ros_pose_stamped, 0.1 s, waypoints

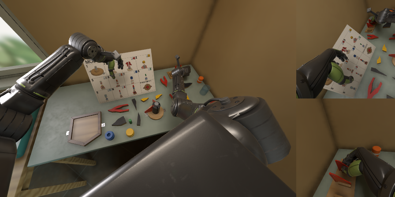R 511 -667 49, 63 -33 -70, -40 -91 7, 0, tips 15 39 124, 23 52 125, 5 51 125, -10 41 65, -21 39 58. L 537 -150 273, -1 0 -100, -62 78 1, 62, tips 15 -8 125, 24 -85 126, 7 -85 126, -10 -40 66, -22 -39 60. Base. Camera 83 -43 673, 46 -31 -83, -56 -83 0
right_pose: {position: {x: 0.5114, y: -0.6667, z: 0.0493}, orientation: {x: 0.906, y: -0.176, z: 0.369, w: 0.109}}
right_gripper: {position: 0.0000}
right_thumb: {thumb_x: 0.0149, thumb_y: 0.0388, thumb_z: 0.1237}
right_index: {index_x: 0.0226, index_y: 0.0516, index_z: 0.1253}
right_middle: {middle_x: 0.0048, middle_y: 0.0511, middle_z: 0.1253}
right_ring: {ring_x: -0.0099, ring_y: 0.0405, ring_z: 0.0646}
right_little: {little_x: -0.0214, little_y: 0.0393, little_z: 0.0582}
left_pose: {position: {x: 0.5366, y: -0.1502, z: 0.2731}, orientation: {x: 0.329, y: -0.944, z: -0.002, w: 0.003}}
left_gripper: {position: 0.0619}
left_thumb: {thumb_x: 0.0151, thumb_y: -0.0082, thumb_z: 0.1247}
left_index: {index_x: 0.0241, index_y: -0.0851, index_z: 0.1257}
left_middle: {middle_x: 0.0067, middle_y: -0.0852, middle_z: 0.1257}
left_ring: {ring_x: -0.0097, ring_y: -0.0402, ring_z: 0.0658}
left_little: {little_x: -0.0216, little_y: -0.0387, little_z: 0.0596}
base: {forward: 0.0000, left: 0.0000, turn_left: 0.000}

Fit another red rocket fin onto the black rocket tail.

right_pose: {position: {x: 0.5096, y: -0.6642, z: 0.0774}, orientation: {x: 0.906, y: -0.176, z: 0.370, w: 0.109}}
right_thumb: {thumb_x: 0.0201, thumb_y: 0.0742, thumb_z: 0.1040}
right_index: {index_x: 0.0190, index_y: 0.0328, index_z: 0.1148}
right_middle: {middle_x: 0.0045, middle_y: 0.0324, middle_z: 0.1134}
right_ring: {ring_x: -0.0099, ring_y: 0.0404, ring_z: 0.0617}
right_little: {little_x: -0.0203, little_y: 0.0393, little_z: 0.0558}
left_pose: {position: {x: 0.5363, y: -0.1506, z: 0.2732}, orientation: {x: 0.329, y: -0.944, z: -0.001, w: 0.003}}
left_gripper: {position: 0.0622}
left_thumb: {thumb_x: 0.0151, thumb_y: -0.0083, thumb_z: 0.1247}
left_index: {index_x: 0.0241, index_y: -0.0860, index_z: 0.1257}
left_middle: {middle_x: 0.0066, middle_y: -0.0861, middle_z: 0.1257}
left_ring: {ring_x: -0.0097, ring_y: -0.0402, ring_z: 0.0656}
left_little: {little_x: -0.0210, little_y: -0.0387, little_z: 0.0591}
base: {forward: 0.0001, left: 0.0003, turn_left: 0.000}
